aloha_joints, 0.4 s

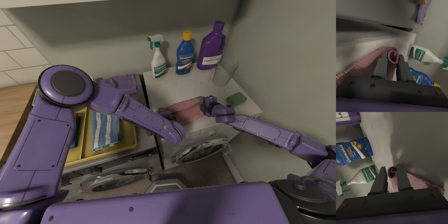R joints 36 71 123 126 -152 -50 -12, 553 -229 34, 84 20 -50, -49 -11 -86, 25. L joints 112 -3 52 111 -98 -105 82, 491 -5 33, 84 19 -50, 49 11 87, 25. Torso joints 706. Base. Head -5 55. Camera 122 -7 561, 57 -5 -82, -9 -100 0
[1.946, -0.061, 0.916, 1.939, -1.709, -1.832, 1.428, 0.26, 0.627, 1.246, 2.146, 2.207, -2.653, -0.876, -0.216, 0.26, 0.706, 0.000, 0.000, 0.000, -0.090, 0.959]

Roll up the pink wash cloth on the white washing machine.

[1.986, -0.012, 0.885, 2.045, -1.719, -1.841, 1.484, 0.26, 0.631, 1.334, 2.143, 2.194, -2.646, -0.771, -0.242, 0.26, 0.706, 0.000, 0.000, 0.001, -0.090, 0.959]
